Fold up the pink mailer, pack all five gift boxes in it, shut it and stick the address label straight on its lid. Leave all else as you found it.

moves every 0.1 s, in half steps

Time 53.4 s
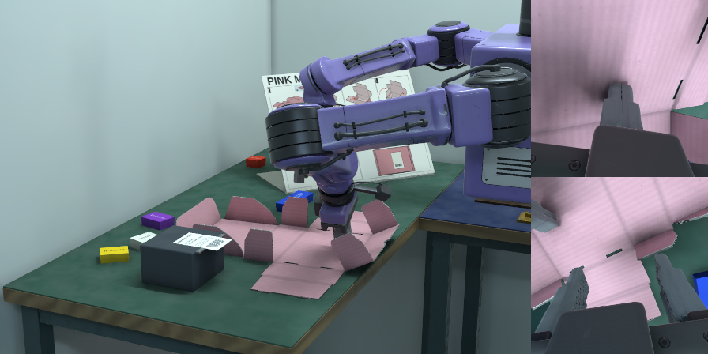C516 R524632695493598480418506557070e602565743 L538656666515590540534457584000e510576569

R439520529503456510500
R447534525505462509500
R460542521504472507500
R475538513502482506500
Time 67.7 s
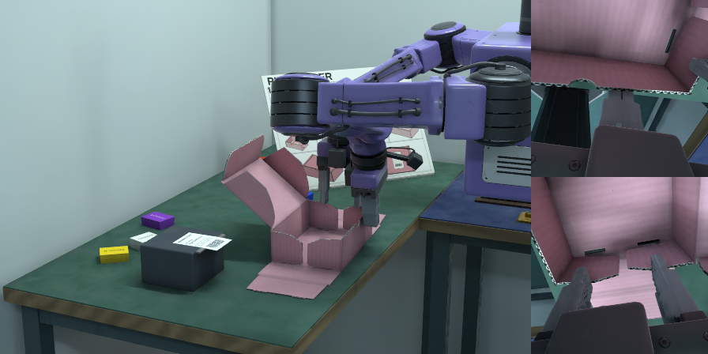C516 R538641689499600499407500538062e600566743 L551644666508598519537479591000e511566583

hold
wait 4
L499502502
hold
hold
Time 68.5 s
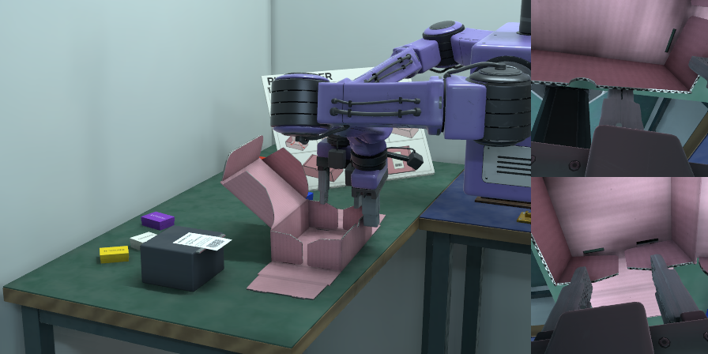C516 R538641689499600501407499538062e599565742 L551644666508598519537479591000e511566583

L499498459498500501500e494498469
L498496416494502502500e486488433
L483498378493502504500e485482398
L466500366490500503500e489482383
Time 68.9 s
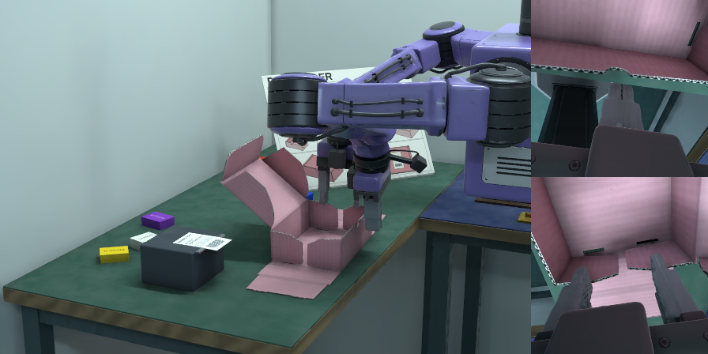C516 R538641689499600500407499538062e600566742 L551643655507598518538481591000e509565574

Re498508499 L451504366488500503500e497482374
L441506367486500504500e507482372
L432508371486500504500e517488373
L421508378486500504500e525490373
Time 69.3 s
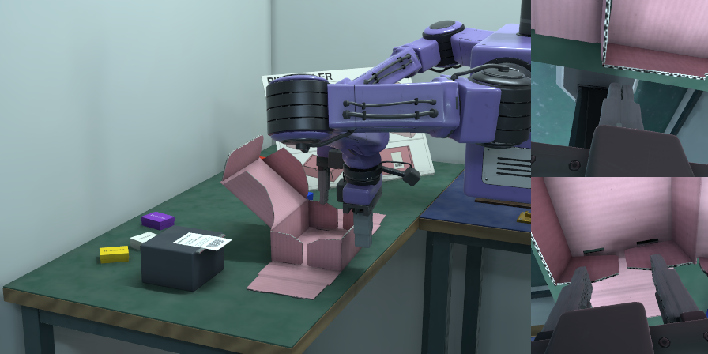C516 R538641689499600500407499538062e599565742 L542644633504599512538487592000e510562553

L406512391486500504500e531496386
L393516405486500504500e533502400
L380520419488500503500
L375522428488500503500
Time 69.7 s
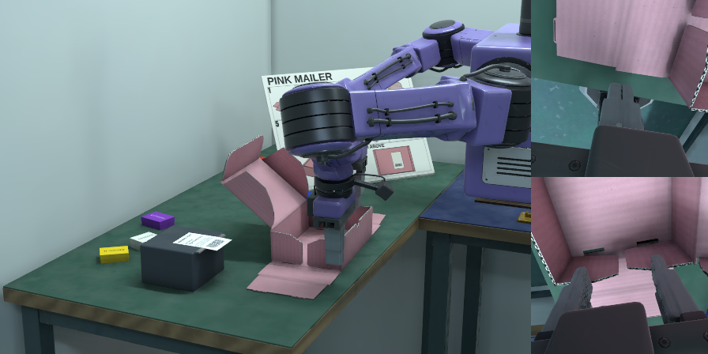C516 R538641689499600501407499538062e599565742 L526646617502600506538493592000e515562536

L371524438488500503500
L379530444490500503500
L407540461493500504500
L440546477e498520501
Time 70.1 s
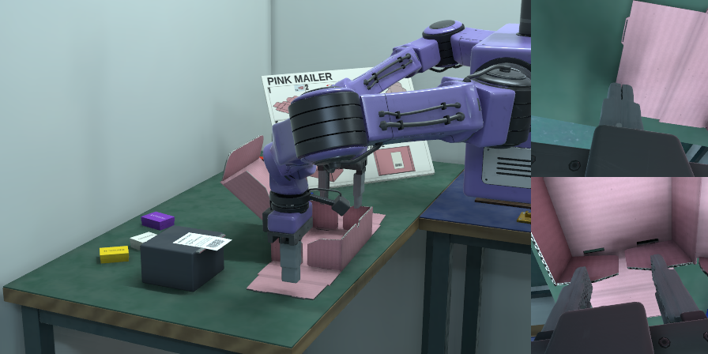C516 R538641689500600501407499538062e599565742 L507650607501600501538499592000e517563530

L470538489e500520506
L487524497498500501500
hold
hold
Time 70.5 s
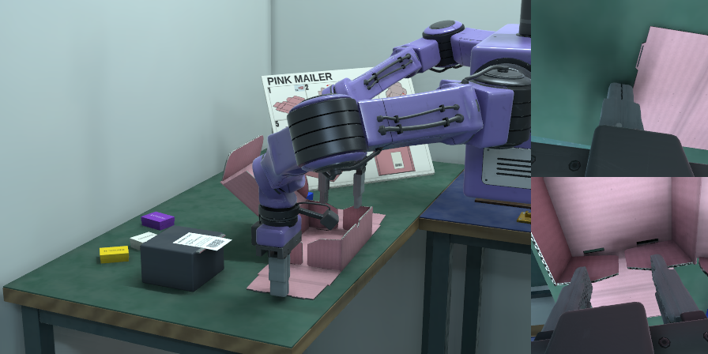C516 R538641689499600501407499538062e599565742 L504655606500600500538500592000e517565531

hold
hold
L491506506
L488510509500502500500
L489512511
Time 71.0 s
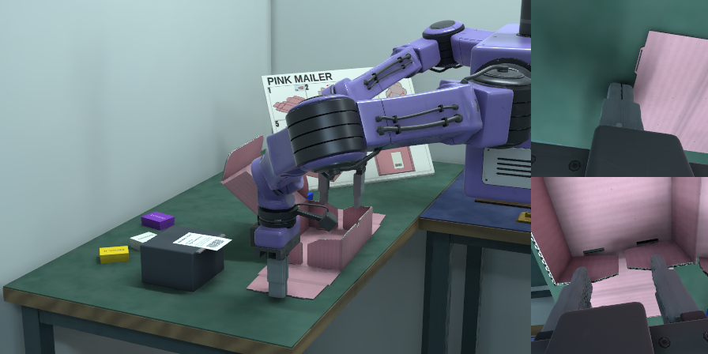C516 R538641689499600501407499538062e599565742 L503656606500600500539500592000e516565532

L492510510
L496508509
L500506506
L500506506
L500506508
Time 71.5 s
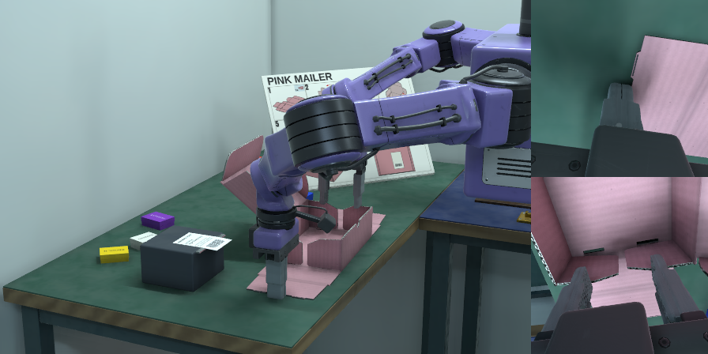C516 R538641689499600501407499538062e599565742 L502657607500600500539500592000e516566533

L500504508
hold
L500498506
L500494506
L500488508
L500482508
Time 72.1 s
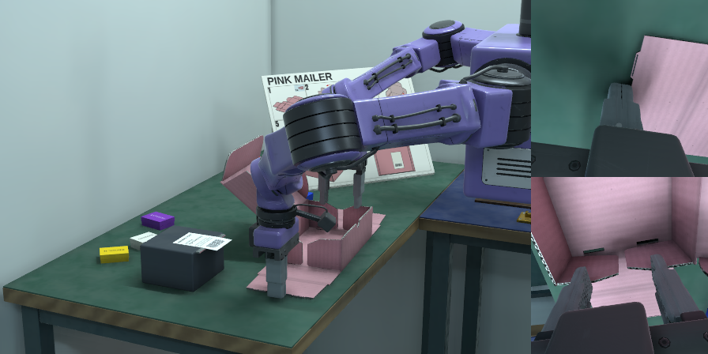C516 R538641689500600501407499538062e599565742 L502656607499600500539501592000e516565533

L503478510
L503476510
L504474514
L504470515
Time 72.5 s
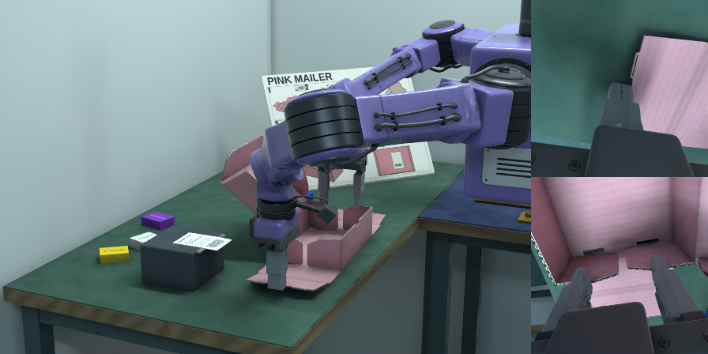C516 R538641689500600501407499538062e599565742 L502652608499600499539501592000e516563533

L506468521509500495500
L507466527517500493500e511500478
L511470532526500489500e516508469
L512478538532500487500
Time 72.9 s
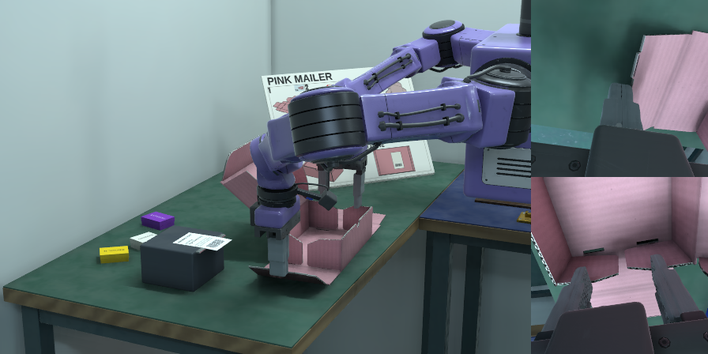C516 R538641689499600501407499538062e599565742 L504646610502600506539494592000e517563530

L513488542533500485500
L516496543529500486500
L517504547520500490500
L516506543
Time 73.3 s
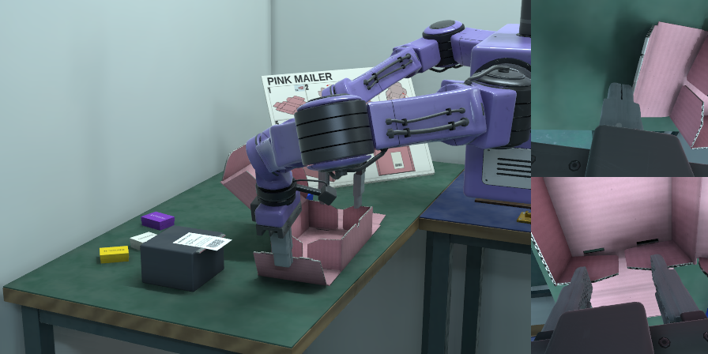C516 R538641689500600501407499537062e599565742 L506644616509597522538476590000e519564528

L512498536507500496500
L508488529509500495500
L507472527519500493500
L508464529526500489500
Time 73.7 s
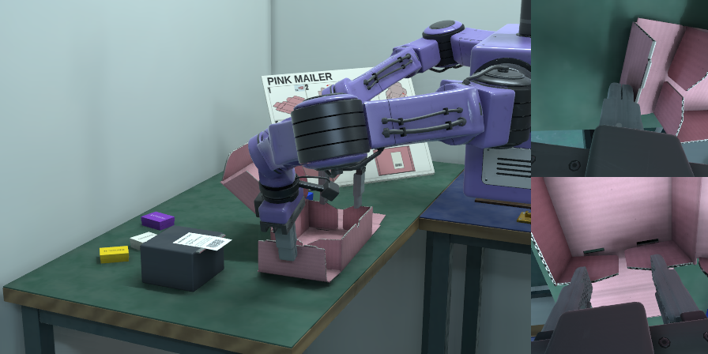C516 R538641689499600500407499537062e599565742 L508643621511596527537471588000e518564529

L511462532533500485500
L511468534537500484520
L512478538537500484500e516524477
L513486542538500486534
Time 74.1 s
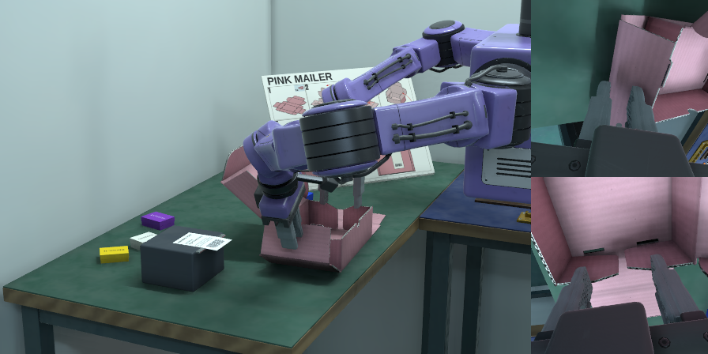C516 R538641689500600501407499537062e599565742 L510637626519587545534451580020e521566524

L516498552536500486500
L521506561534500487514
L525512568528500488500
L525516570522500490500
